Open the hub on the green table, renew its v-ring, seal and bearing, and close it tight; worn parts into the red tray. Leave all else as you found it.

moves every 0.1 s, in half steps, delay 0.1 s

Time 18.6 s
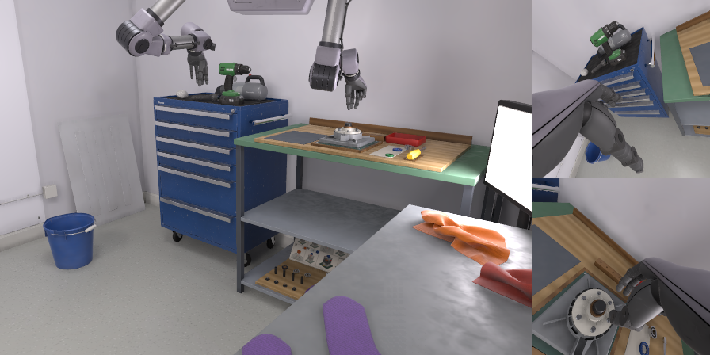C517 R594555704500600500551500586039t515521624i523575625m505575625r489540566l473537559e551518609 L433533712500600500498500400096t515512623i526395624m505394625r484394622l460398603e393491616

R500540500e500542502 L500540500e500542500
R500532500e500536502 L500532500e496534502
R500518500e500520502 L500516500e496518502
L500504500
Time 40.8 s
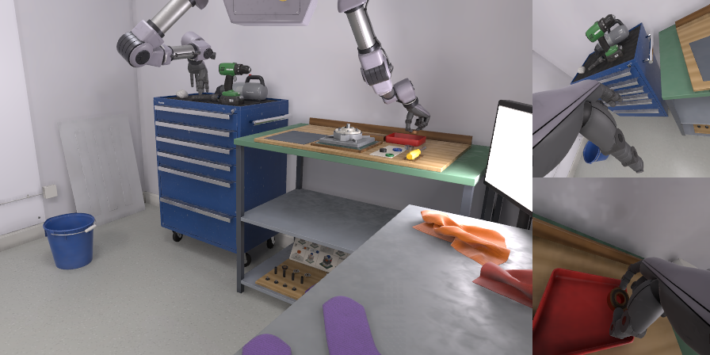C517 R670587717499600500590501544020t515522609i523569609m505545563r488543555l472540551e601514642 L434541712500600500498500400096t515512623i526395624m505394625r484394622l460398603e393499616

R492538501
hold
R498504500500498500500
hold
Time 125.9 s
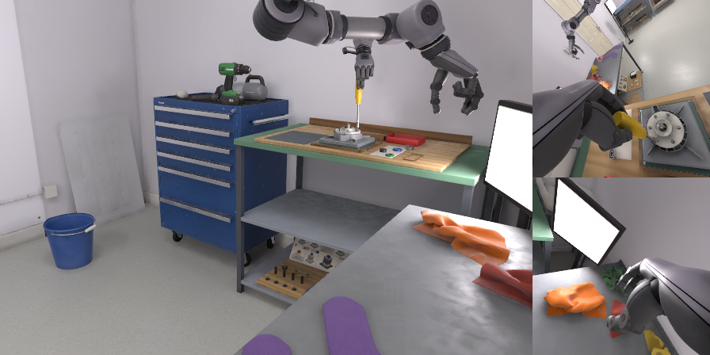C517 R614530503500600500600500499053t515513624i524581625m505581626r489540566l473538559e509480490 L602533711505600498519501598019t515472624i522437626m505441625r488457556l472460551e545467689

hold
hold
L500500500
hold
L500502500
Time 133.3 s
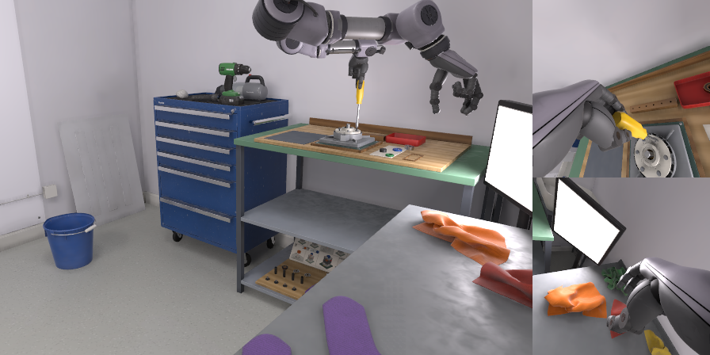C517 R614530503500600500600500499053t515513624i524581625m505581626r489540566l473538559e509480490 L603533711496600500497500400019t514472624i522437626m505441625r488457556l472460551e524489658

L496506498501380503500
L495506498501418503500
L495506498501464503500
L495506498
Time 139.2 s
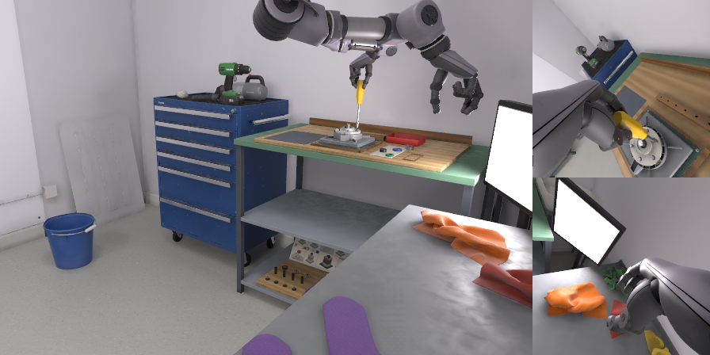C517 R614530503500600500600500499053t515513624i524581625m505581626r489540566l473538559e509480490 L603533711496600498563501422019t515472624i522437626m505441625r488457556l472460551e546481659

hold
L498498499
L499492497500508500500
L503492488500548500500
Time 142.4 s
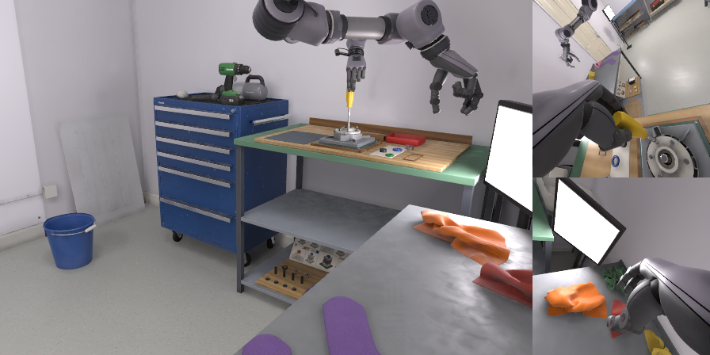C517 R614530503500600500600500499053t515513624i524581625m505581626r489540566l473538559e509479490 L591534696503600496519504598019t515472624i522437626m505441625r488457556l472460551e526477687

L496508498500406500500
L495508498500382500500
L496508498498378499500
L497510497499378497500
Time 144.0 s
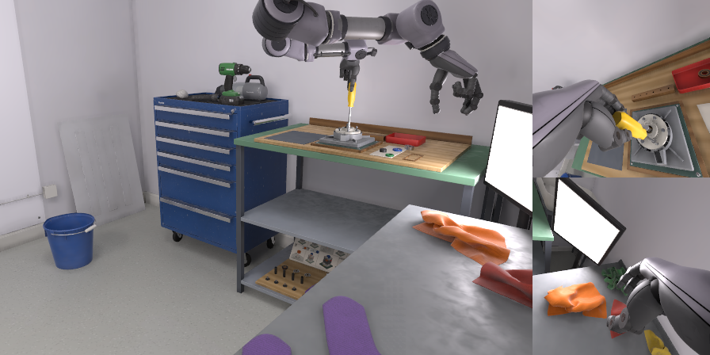C517 R614530503500600500600500499053t515513624i524581625m505581626r489540566l473538559e509480490 L591534696497600503497503400018t515472624i522437626m505441625r488457556l472460551e511492645

L496508498501382503500
L497508497501416503500
L496508498500462504500t507463483
hold
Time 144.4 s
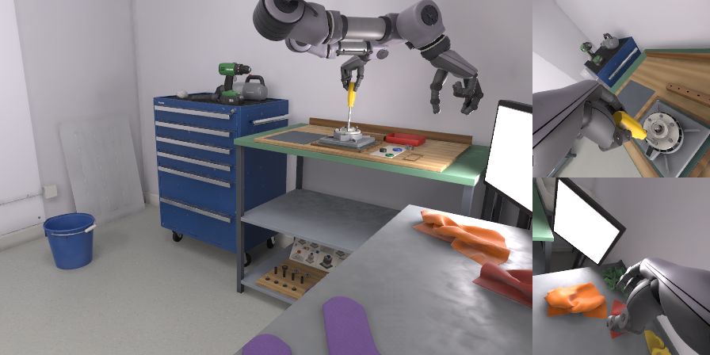C517 R614530503500600500600500499053t515513624i524581625m505581626r489540566l473538559e509480490 L591534697495600501562504422019t515472624i522437626m505441625r488457556l472460551e532488648

hold
L497508497500500500500
L497506497
L497502497
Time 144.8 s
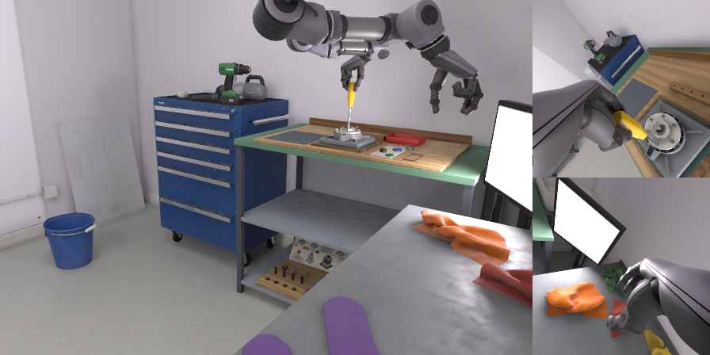C517 R614530503500600500600500499053t515513624i524581625m505581626r489540566l473538559e509479490 L591534696495600501563504422018t515472624i522437626m505441625r488457556l472460551e533488648

L498496499499508502500
L500496500500550500500
L501496498500594500500
L497500497500616500500
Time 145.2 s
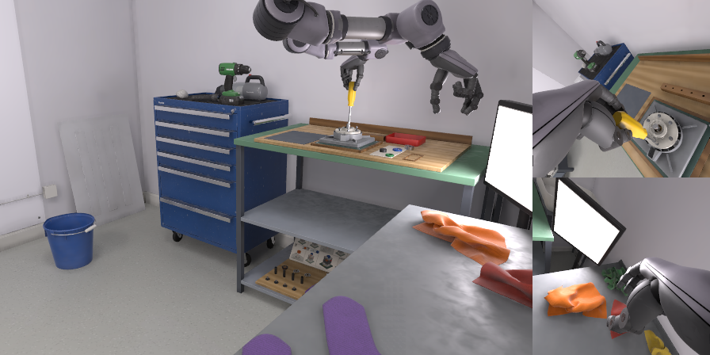C517 R614530503500600500600500499053t515513624i524581625m505581626r489540566l473538559e509480490 L591533696495600502542504409019t516472624i522436626m505441625r488457556l472460551e530489647

L500500500500620500500
L499498502501622498500
L498498499501624498500
L498498499499624497500
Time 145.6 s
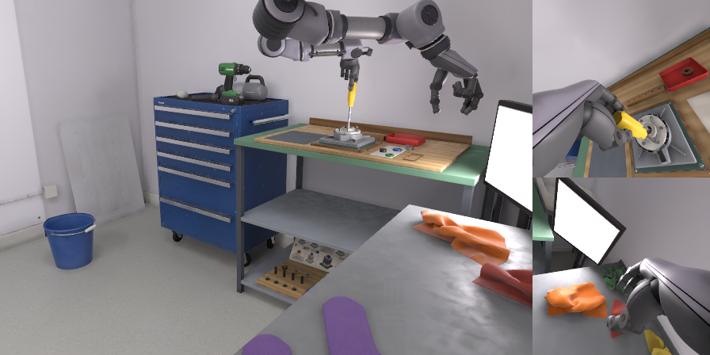C517 R614530503500600500600500499053t515513624i524581625m505581626r489540566l473538559e509479490 L591534696497600505457503410019t516472624i522436626m505441625r488457556l472460551e507492646

L500498500499622497500
L499496502499622497500
L500496500497620497500
L500496500496618498500
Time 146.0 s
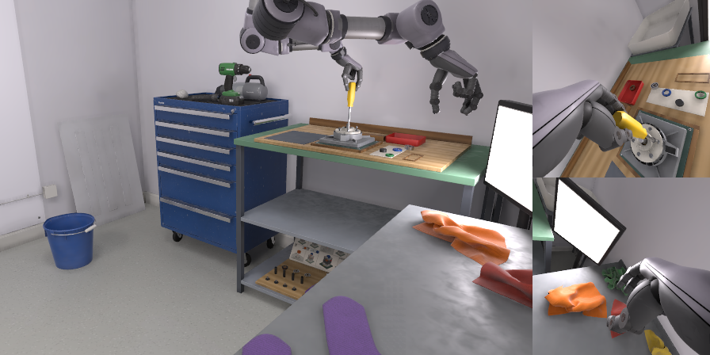C517 R614530503500600500600500499053t515513624i524581625m505581626r489540566l473538559e509479490 L591534696502600506403503478018t516472624i522436626m505441625r488457556l472460551e489488665

L497498501498618499500
L499498502496620498500
L499498502496620500500
L499496502496624500500
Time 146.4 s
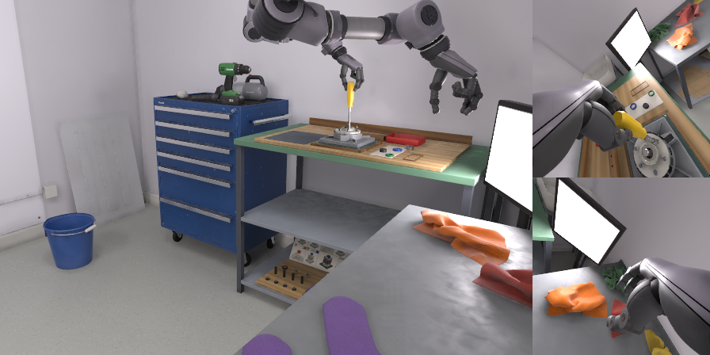C517 R614530503500600500600500499053t515513624i524581625m505581626r489540566l473538559e509479490 L591534696505600503419502559018t516472624i522436626m505441625r488457556l472460551e491476691

L500496500497624501500
L500496500497624501500
L501496498497618501500
L501496498497580503500
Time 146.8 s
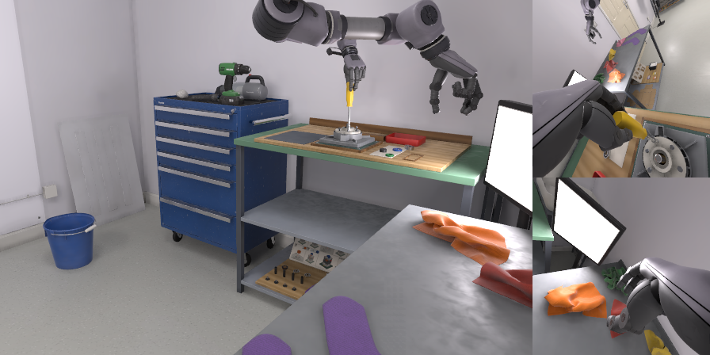C517 R614530503500600500600500499053t515513624i524581625m505581626r489540566l473538559e509480490 L591534696505600497496503600018t516472624i522436626m505441625r488457556l472460551e514476692

L501496498498532504500
hold
hold
hold
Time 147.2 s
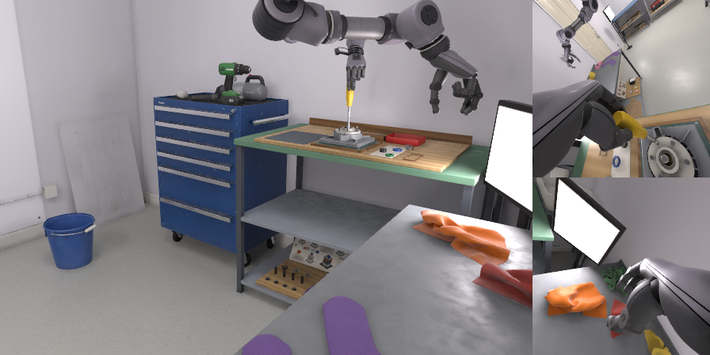C517 R614530503500600500600500499053t515513624i524581625m505581626r489540566l473538559e509480490 L591533696503600495520504598018t516472624i522436626m505441625r488457556l472460551e526477688

L499502502
L499504502499502502500
L499506502
L498508499500492500500t504463484i498528487m500511495
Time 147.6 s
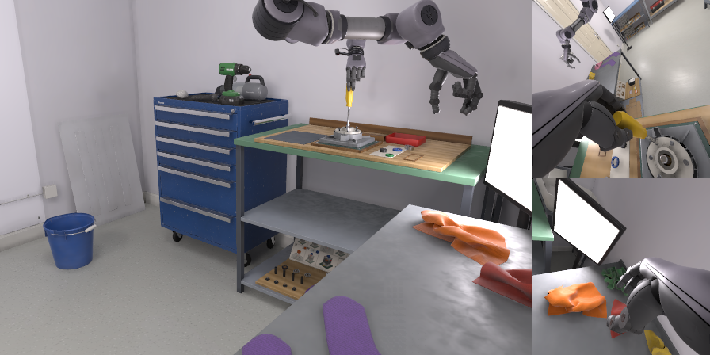C517 R614530503500600500600500499053t515513624i524581625m505581626r489540566l473538559e509479490 L591534696502600495520505598018t516472624i522436626m505441625r488457556l472460551e527477688

L498508499502450501500
L496508498502404501500
L495508498500382500500
L495508498498378499500
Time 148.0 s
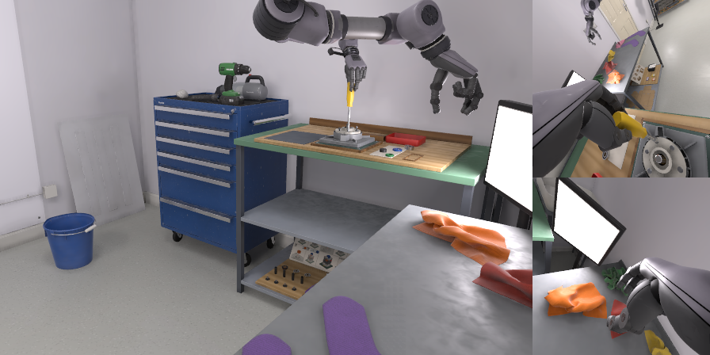C517 R614530503500600500600500499053t515513624i524581625m505581626r489540566l473538559e509479490 L591534696504600498476503597019t514472624i522437626m505441625r488457556l472460551e516477692

L497508497499374497500
L497508497501376498500
L498508495499380497500
L500508496501382498500
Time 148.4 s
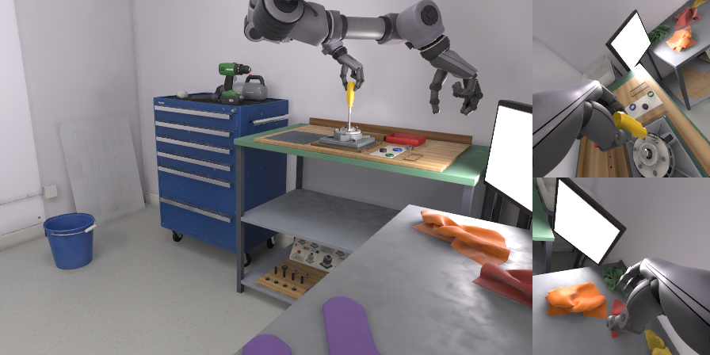C517 R614530503500600500600500499053t515513624i524581625m505581626r489540566l473538559e509479490 L591534696504600502409503541018t514472624i522437626m505441625r488457556l472460551e491476692

L499506497501384498500
L500506496503384499500t507463483
L499506497503380499500
L499506497502380501500
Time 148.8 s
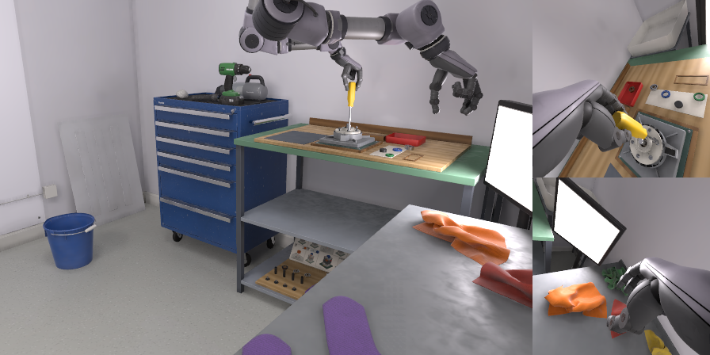C517 R614530503500600500600500499053t515513624i524581625m505581626r489540566l473538559e509480490 L591534696502600504409504458018t514472624i522437626m505441625r488457556l472460551e488487667

L498506499502378501500
L501506498504374502500
L499506497504376502500
L499506497501376503500
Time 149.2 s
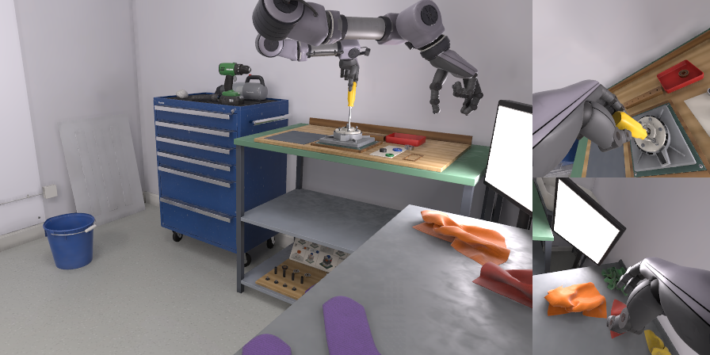C517 R614530503500600500600500499053t515513624i524581625m505581626r489540566l473538559e509480490 L591534696498600504475504403018t514472624i522437626m505441625r488457556l472460551e505492647

L498506499501376503500
L498506499501380503500
L496502498501418503500
L496496498t508463484
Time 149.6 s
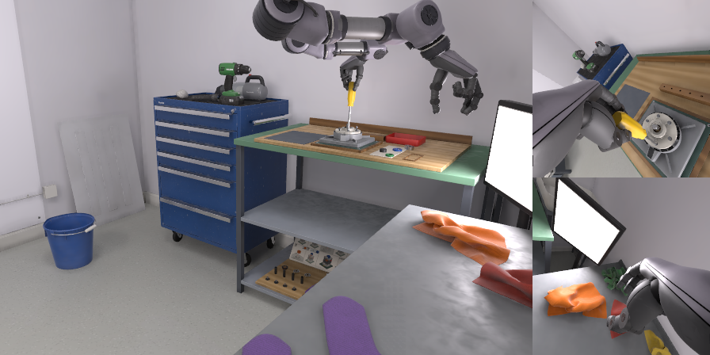C517 R614530503500600500600500499053t515513624i524581625m505581626r489540566l473538559e509480490 L591534697496600502556504418019t514472624i522437626m505441625r488457556l472460551e529489646

L497496497499532502500
L501496498500586500500
L499500497500614500500
L500498500500622500500
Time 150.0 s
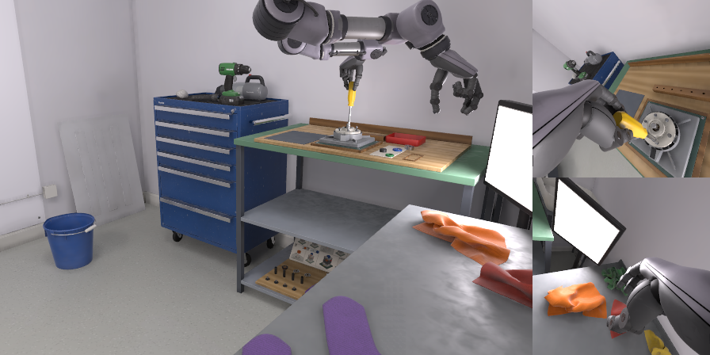C517 R614530503500600500600500499053t515513624i524581625m505581626r489540566l473538559e509480490 L591533696495600502526504403018t517473624i522437626m505442625r488457556l472460551e525490645

L499498502501622498500
L499498502501622498500
L500498500501622498500
L502496501499622497500t504462483
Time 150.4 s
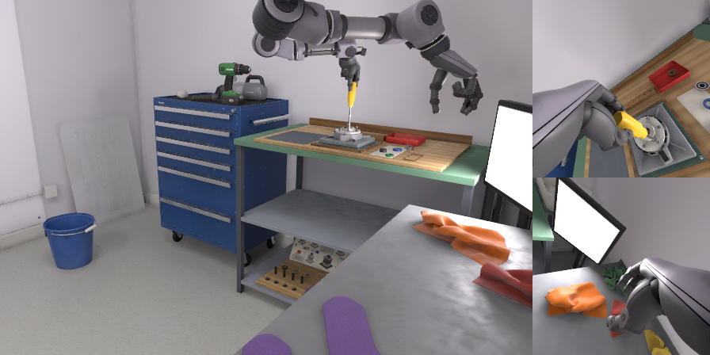C517 R614530503500600500600500499053t515513624i524581625m505581626r489540566l473538559e509479490 L591534696498600505441503419018t517473624i522437626m505442625r488457556l472460551e502492648

L500496500499620497500
L498496499499618497500
L498496499497616497500
L499496502496616498500
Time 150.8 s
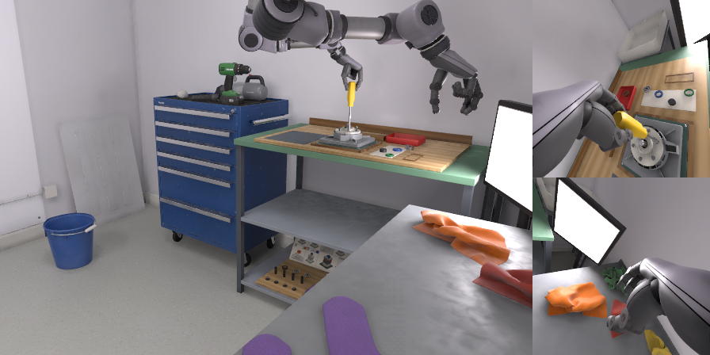C517 R614530503500600500600500499053t515513624i524581625m505581626r489540566l473538559e509479490 L591534696503600505400503493018t516473624i522437626m505442625r488457556l472460551e487486671

L498496504496618498500
L499496502496620498500
L499496502496622500500
L502496501497622501500
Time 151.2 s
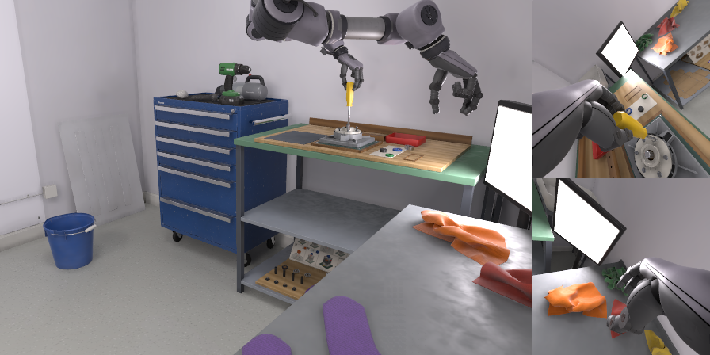C517 R614530503500600500600500499053t515513624i524581625m505581626r489540566l473538559e509479490 L591534696505600501430503571018t516473624i522437626m505442625r488457556l472460551e494475694

L502496501497626501500
L500496500497622501500
L501494498497590501500
L501496498497546503500
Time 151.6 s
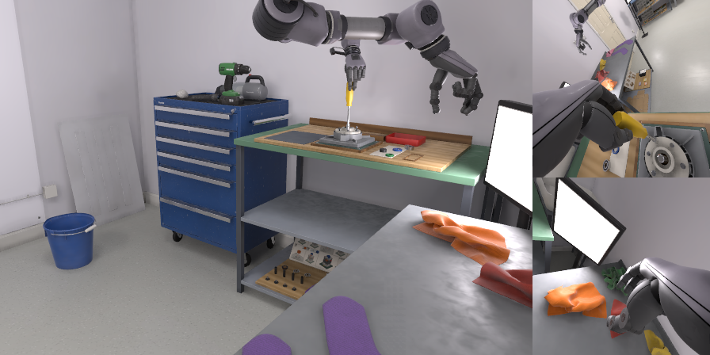C517 R614530503500600500600500499053t515513624i524581625m505581626r489540566l473538559e509480490 L591533696504600496509504600018t516473624i522437626m505442625r488457556l472460551e519477691

hold
hold
hold
L501500498503500499500
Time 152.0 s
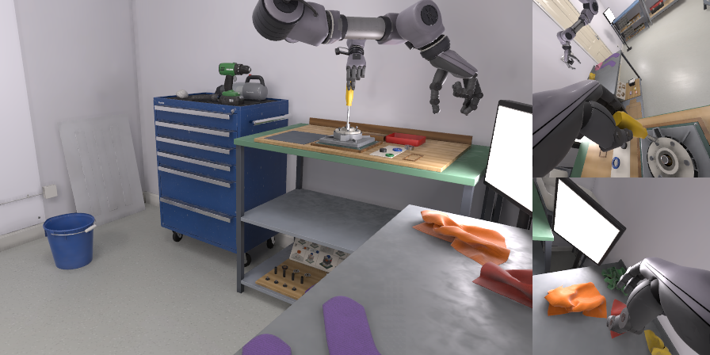C517 R614530503500600500600500499053t515513624i524581625m505581626r489540566l473538559e509480490 L590533696502600495520505598018t516473624i522437626m505442625r488457556l472460551e527477688

L501504498t504462484
L499508497501498498500
L498508499499490497500
L496508500500450500500
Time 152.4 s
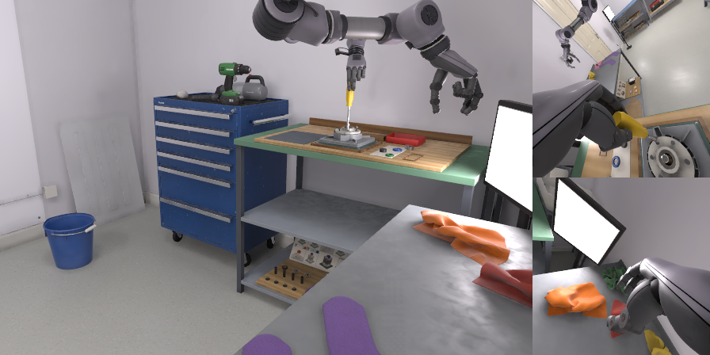C517 R614530503500600500600500499053t515513624i524581625m505581626r489540566l473538559e509479490 L591534696504600496519504598018t515473624i522437626m505441625r488457556l472460551e526477687

L496508498500406500500
L496508498500382500500
L496508498498376499500
L497508497498376499500
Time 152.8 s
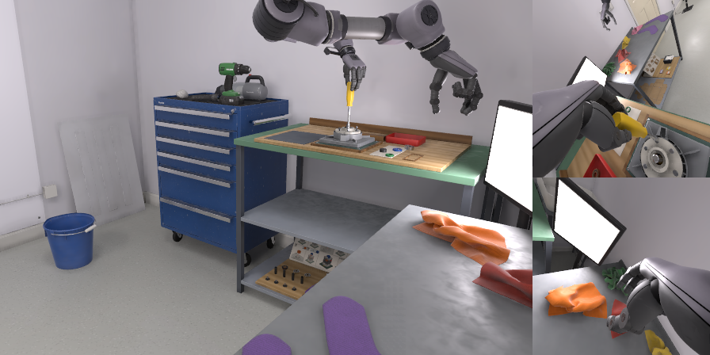C517 R614530503500600500600500499053t515513624i524581625m505581626r489540566l473538559e509479490 L591534696505600500455502589019t514473624i522437625m505441625r488457556l472460551e508476694

L497508497499376497500
L500508496501380498500
L499506497501380498500
L499506497501380498500
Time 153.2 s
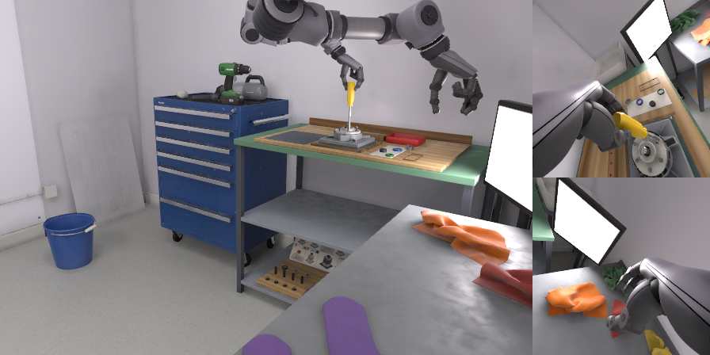C517 R614530503500600500600500499053t515513624i524581625m505581626r489540566l473538559e509479490 L591534696503600503402503521019t513473624i522437625m505441625r488457556l472460551e488478687

L499506497503378499500t508462483i498526488
L501506498503380499500
L501506498502378501500
L498506499504378502500
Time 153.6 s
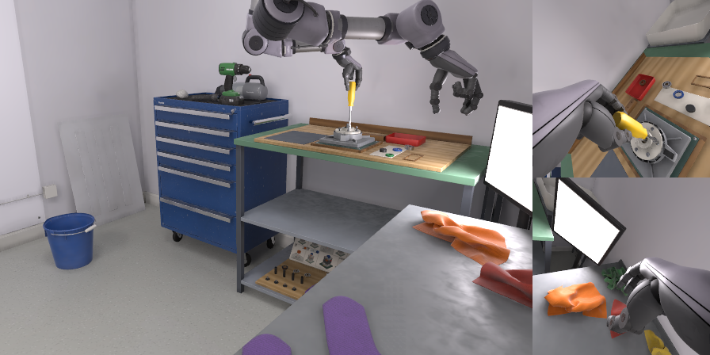C517 R614530503500600500600500499053t515513624i524581625m505581626r489540566l473538559e509480490 L591534696501600505421503438018t514473624i522437625m505441625r488457556l472460551e492490660

L499506497504376502500
L499506497502374501500
L500506500501376503500
L498506499501376503500
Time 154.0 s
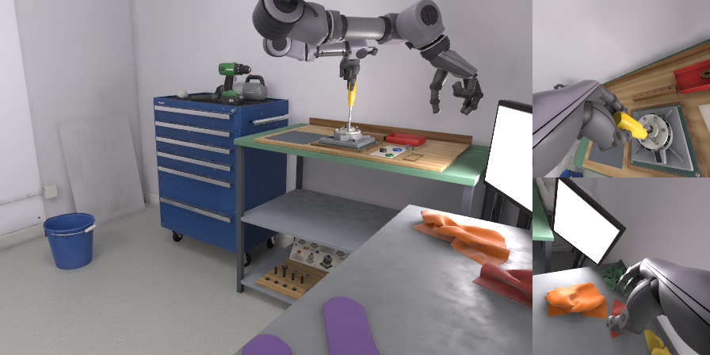C517 R614530503500600500600500499053t515513624i524581625m505581626r489540566l473538559e509480490 L591534696497600503500503400018t515473624i522437625m505441625r488457556l472460551e512492645

L496506498501382503500
L496506498500424504500
L496506498500470504500
hold
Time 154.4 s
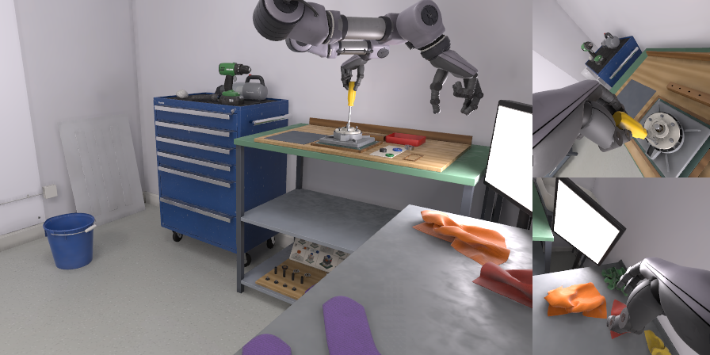C517 R614530503500600500600500499053t515513624i524581625m505581626r489540566l473538559e509480490 L591533696495600500562504421019t515473624i522437625m505441625r488457556l472460551e532488648

hold
L498500499
L498496499500508500500
L500496500500550500500
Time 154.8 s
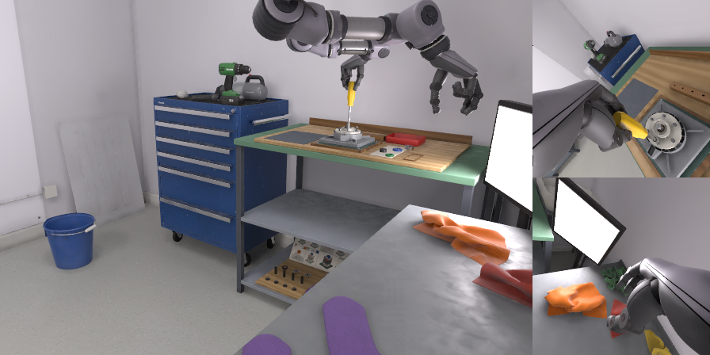C517 R614530503500600500600500499053t515513624i524581625m505581626r489540566l473538559e509480490 L591533696494600500562504422019t515473624i522437625m505441625r488457556l472460551e533488648

L503498499500594500500
L499500497500618500500
L498498499500622500500
L500498500501622498500
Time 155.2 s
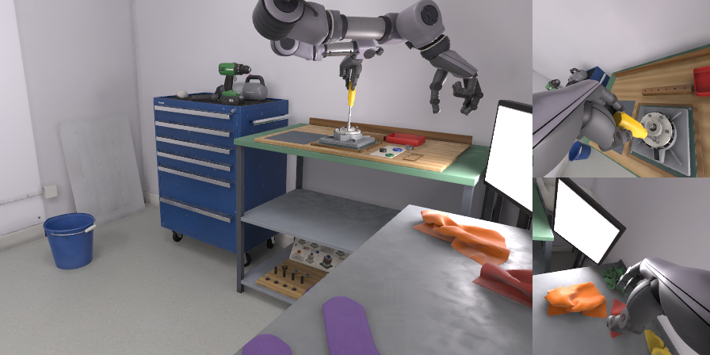C517 R614530503500600500600500499053t515513624i524581625m505581626r489540566l473538559e509479490 L591533696495600503500503400019t515473624i522437625m505441625r488457556l472460551e519491644

L500498500501624498500
L500498500501624498500
L499498502499622497500
L499498502497622497500
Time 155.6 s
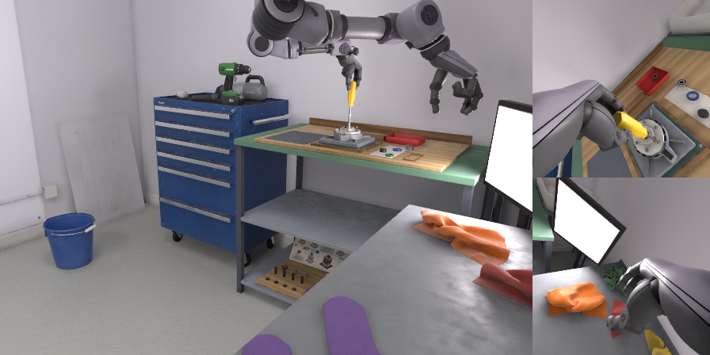C517 R614530503500600500600500499053t515513624i524581625m505581626r489540566l473538559e509479490 L591533696499600506422503438019t515473624i522437625m505441625r488457556l472460551e497491652

L497496501497620497500
L498496499498620499500
L498498499498620499500
L500498500496618498500
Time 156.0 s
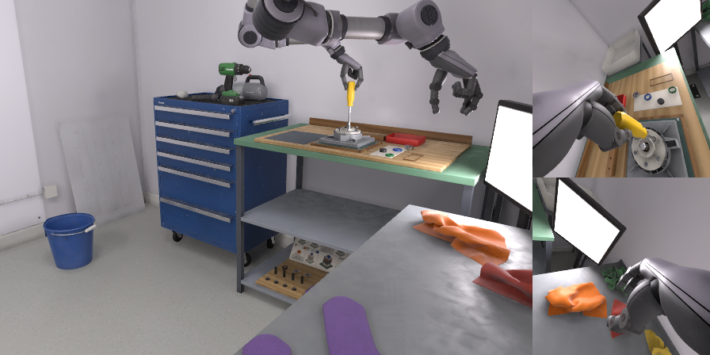C517 R614530503500600500600500499053t515513624i524581625m505581626r489540566l473538559e509479490 L591533696503600505402502520018t515473624i522437625m505441625r488457556l472460551e487482680

L499496502496622500500
L499496502496622500500
L499496502496624500500
L500496500497622501500
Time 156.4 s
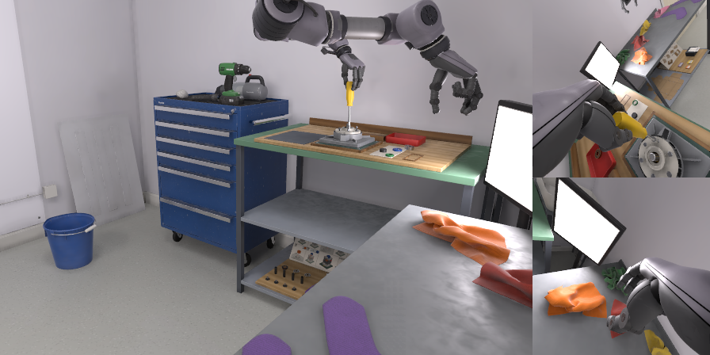C517 R614530503500600500600500499053t515513624i524581625m505581626r489540566l473538559e509480490 L591533696506600500454503589018t515473624i522437625m505441625r488457556l472460551e500475695

L500496500499616502500
L501496498497576503500
L501496498498534504500
hold
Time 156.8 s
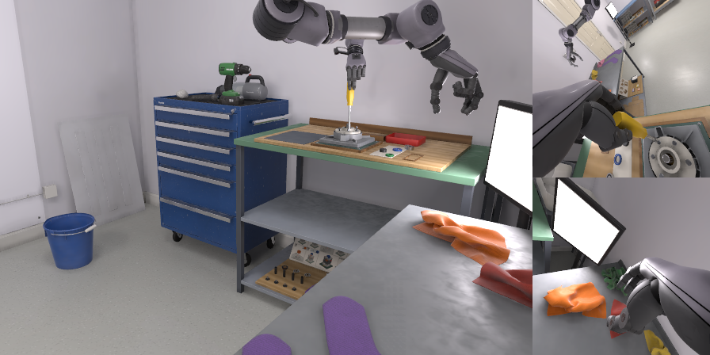C517 R614530503500600500600500499053t515513624i524581625m505581626r489540566l473538559e509480490 L591533696504600495519504598018t515473624i522437625m505441625r488457556l472460551e524477689

hold
hold
hold
L500502500
L502504501
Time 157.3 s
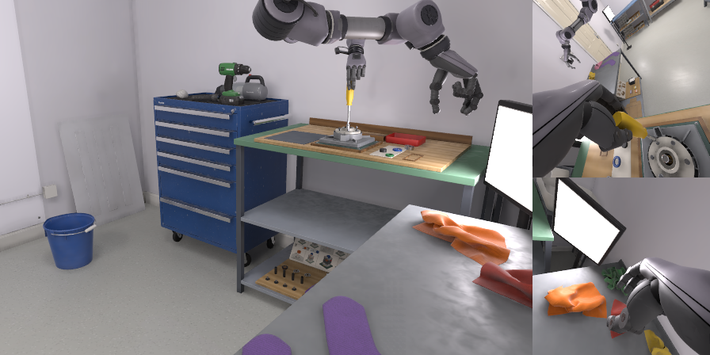C517 R614530503500600500600500499053t515513624i524581625m505581626r489540566l473538559e509479490 L591533696504600496520504598019t515473624i522437625m505441625r488457556l472460551e526477688

L500506500
L500508500500492500500
L498508499503450499500
L498508499502404501500
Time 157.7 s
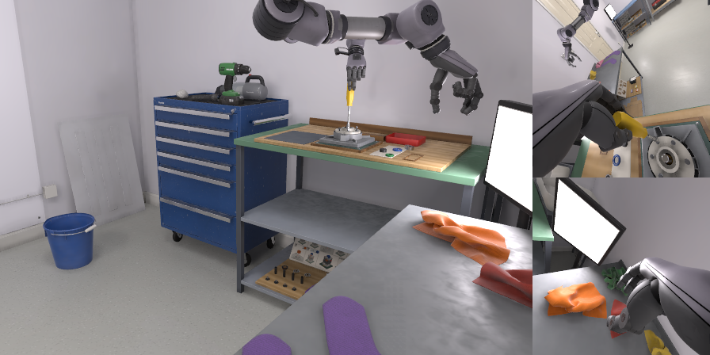C517 R614530503500600500600500499053t515513624i524581625m505581626r489540566l473538559e509479490 L591533696504600496515503599018t515473624i522437625m505441625r488457556l472460551e526477688

L494508499500380500500
L496508498499380497500
L495508496499378497500
L497508497499376497500
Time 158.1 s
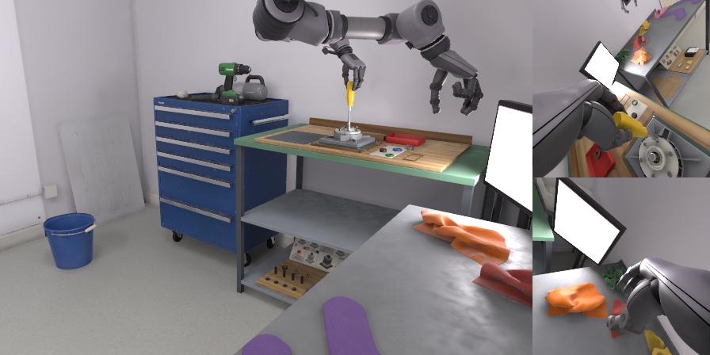C517 R614530503500600500600500499053t515513624i524581625m505581626r489540566l473538559e509479490 L591533696505600501436502577018t515473624i522437625m505441625r488457556l472460551e502475695

L498508495499378497500
L498506495501380498500
L499506497501380498500
L501508498503380499500
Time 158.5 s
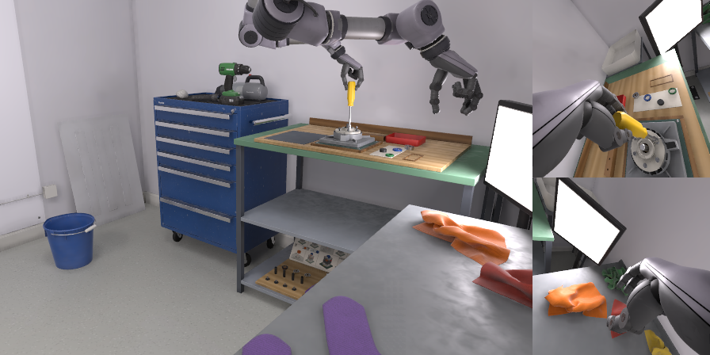C517 R614530503500600500600500499053t515513624i524581625m505581626r489540566l473538559e509479490 L591533696503600504400503499018t515473624i522437625m505441625r488457556l472460551e487482681

L498508499502378501500
L499506497502376501500
L499508497504378502500
L499508497503378503500
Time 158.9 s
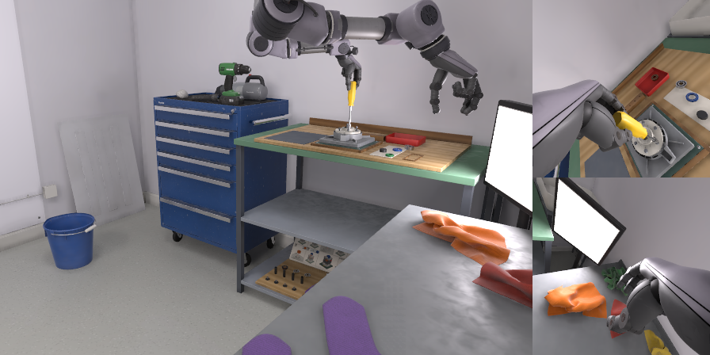C517 R614530503500600500600500499053t515513624i524581625m505581626r489540566l473538559e509480490 L591533696499600504438503422018t515473624i522437625m505441625r488457556l472460551e496491654

L499506497501378503500
L498508499502376501500
L496508498501376503500
L496506498501384503500
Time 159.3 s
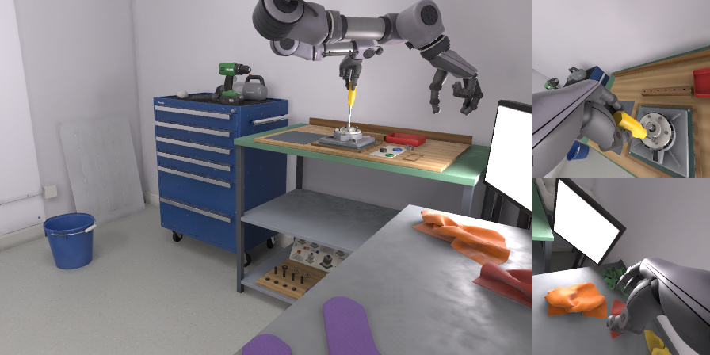C517 R614530503500600500600500499053t515513624i524581625m505581626r489540566l473538559e509480490 L591533697496600502522503403018t515473624i522437625m505441625r488457556l472460551e518491645

L496500498501422503500
L496496498500474504500
L496496498499538502500
L503496499498590499500
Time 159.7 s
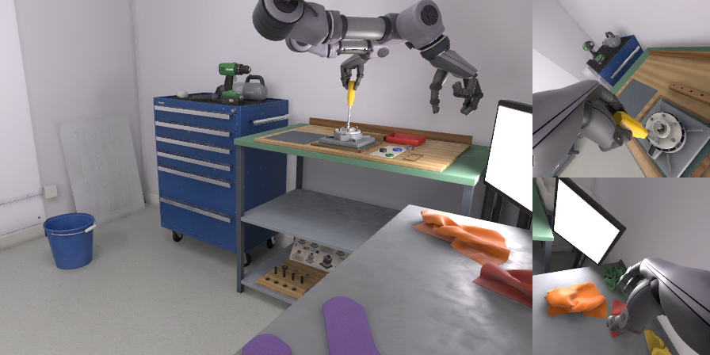C517 R614530503500600500600500499053t515513624i524581625m505581626r489540566l473538559e509480490 L591533696494600500559503419019t516473624i522437625m505441625r488457556l472460551e533488648

L499500497500616500500
L501500498502620501500
L500498500501624498500
L500498500501622498500
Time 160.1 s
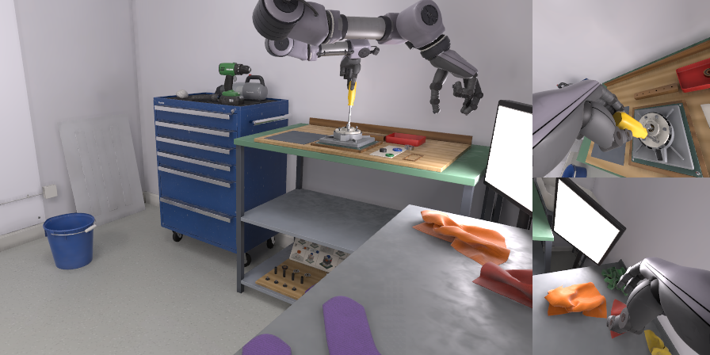C517 R614530503500600500600500499053t515513624i524581625m505581626r489540566l473538559e509479490 L591533696495600504480502402018t516473624i522437625m505441625r488457556l472460551e514492644

L499498502501624498500
L500498500499624497500
L498496499499622497500
L498496499499624497500
